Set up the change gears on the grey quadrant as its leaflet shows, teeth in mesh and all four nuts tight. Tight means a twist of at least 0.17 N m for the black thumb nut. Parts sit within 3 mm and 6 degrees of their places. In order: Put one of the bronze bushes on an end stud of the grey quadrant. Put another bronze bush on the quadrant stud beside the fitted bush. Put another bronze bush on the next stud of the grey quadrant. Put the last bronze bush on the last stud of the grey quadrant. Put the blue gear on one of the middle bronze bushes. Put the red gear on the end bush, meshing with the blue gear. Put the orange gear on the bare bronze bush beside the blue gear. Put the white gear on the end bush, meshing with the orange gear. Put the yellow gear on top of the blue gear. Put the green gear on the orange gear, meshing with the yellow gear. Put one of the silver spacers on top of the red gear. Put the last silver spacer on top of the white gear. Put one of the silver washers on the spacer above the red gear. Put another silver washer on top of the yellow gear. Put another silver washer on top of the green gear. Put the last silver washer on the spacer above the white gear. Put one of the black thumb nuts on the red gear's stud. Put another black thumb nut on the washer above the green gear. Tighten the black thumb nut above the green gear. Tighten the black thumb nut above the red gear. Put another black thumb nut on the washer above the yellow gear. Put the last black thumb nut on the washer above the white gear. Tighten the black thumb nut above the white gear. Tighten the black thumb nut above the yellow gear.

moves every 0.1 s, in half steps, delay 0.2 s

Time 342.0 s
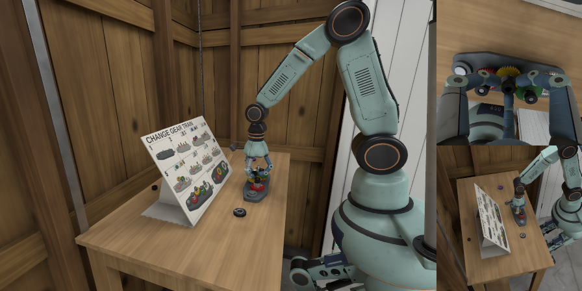C517 R533588439500600500561500579029t500477632i520511632m480511632e587462412

R500480500
R498466497500498500500
R488460474500488500500
R476464449500478500500
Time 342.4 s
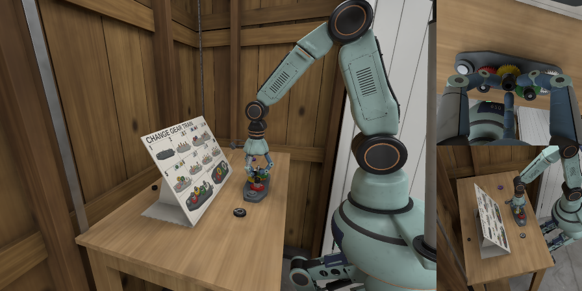C517 R533584438500600500561500579030t500477633i520511632m480511632e590461411

R466480429500472500500
R461494418500472500500
R461504418499472498500
R464508423497472499500
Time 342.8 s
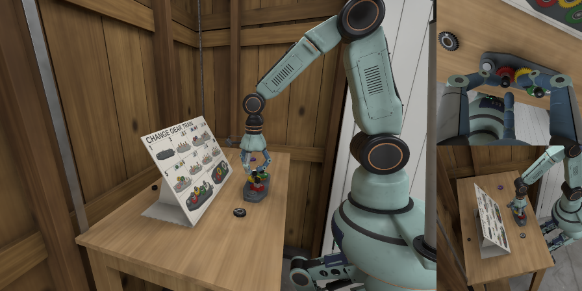C517 R526579425500600501545499589030t500477633i520511632m480511632e591460408

R472510442498472501500
R480508458498472501500
R491504479
R497500495498494501500
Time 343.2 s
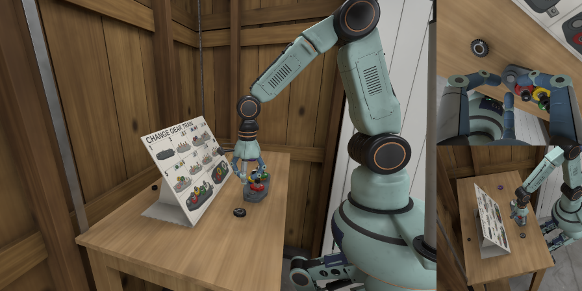C517 R520580411500600501526499597030t500477633i520511632m480511632e586462407

R500500500
R500500500
hold
hold
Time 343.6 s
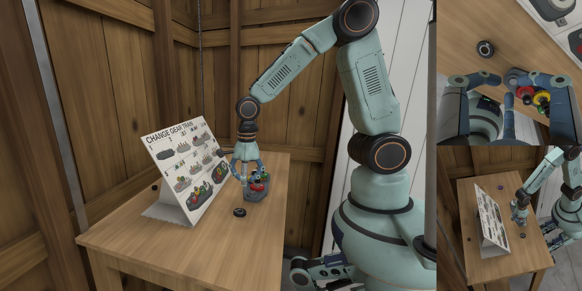C517 R519580411500600500523500597030t500477633i520511632m480511632e586462407

R500502500e493496500
Re488490500
Re487486502
Re484486501
Re482484502
